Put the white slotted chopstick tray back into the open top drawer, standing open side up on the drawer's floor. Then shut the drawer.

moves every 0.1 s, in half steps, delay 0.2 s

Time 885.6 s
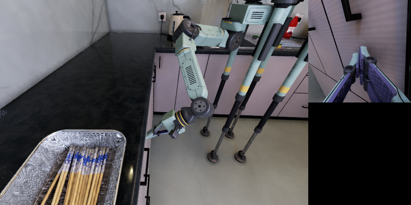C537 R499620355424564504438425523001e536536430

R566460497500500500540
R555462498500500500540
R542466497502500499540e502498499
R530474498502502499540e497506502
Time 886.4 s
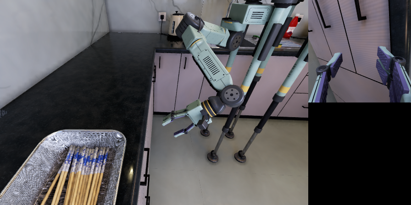C537 R519608353424564504438425523070e539530428

hold
hold
hold
hold
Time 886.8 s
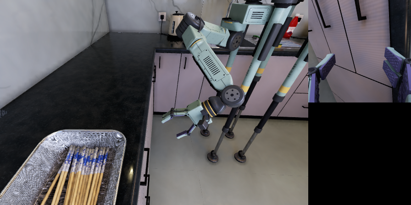C537 R519608353423564504438425522090e539530428

hold
hold
hold
hold
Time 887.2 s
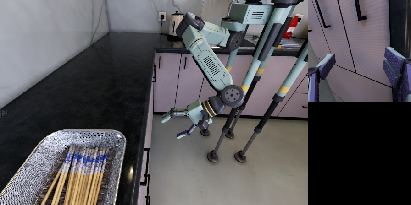C537 R519608353423564504438425522090e539530428

hold
hold
hold
hold
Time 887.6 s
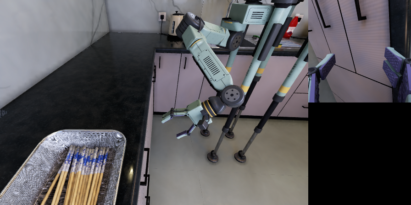C537 R519608353423564504438425522090e539530428

done
